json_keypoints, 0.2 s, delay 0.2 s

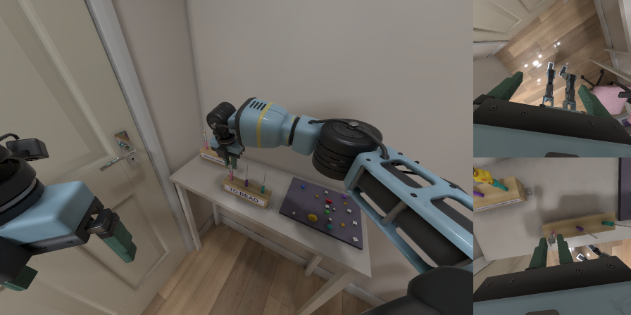R 663 -123 951, 15 -14 -98, -68 -73 0, 20. L 329 160 1097, 0 0 -100, 0 -100 0, 110. Base. Camera 195 -22 1335, 78 -20 -60, -25 -97 0
{"right": {"points": [644.5, -105.9, 1068.0, 676.6, -107.7, 950.6, 649.3, -137.3, 950.5]}, "left": {"points": [329.2, 159.6, 1217.1, 329.2, 94.6, 1097.1, 329.1, 224.6, 1097.1]}, "base": [0.0, 0.0, 0.000]}

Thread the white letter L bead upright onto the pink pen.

{"right": {"points": [641.6, -109.6, 1128.8, 673.8, -111.4, 1011.5, 646.5, -141.0, 1011.4]}, "left": {"points": [329.1, 159.7, 1217.1, 329.2, 94.7, 1097.2, 329.1, 224.7, 1097.1]}}
